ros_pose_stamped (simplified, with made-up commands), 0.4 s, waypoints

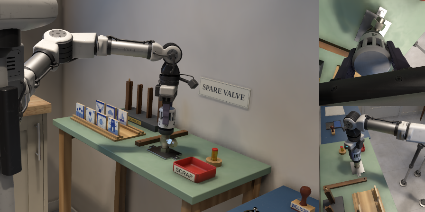R 785 -197 128, 0 -1 -100, -95 -31 0, 56. Camera -401 -751 521, 87 43 -26, 46 -89 6
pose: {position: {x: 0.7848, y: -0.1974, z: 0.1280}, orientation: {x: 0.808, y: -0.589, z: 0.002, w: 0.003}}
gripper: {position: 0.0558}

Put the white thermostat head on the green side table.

pose: {position: {x: 0.7851, y: -0.1985, z: 0.1723}, orientation: {x: 0.812, y: -0.583, z: 0.001, w: 0.004}}
gripper: {position: 0.0459}
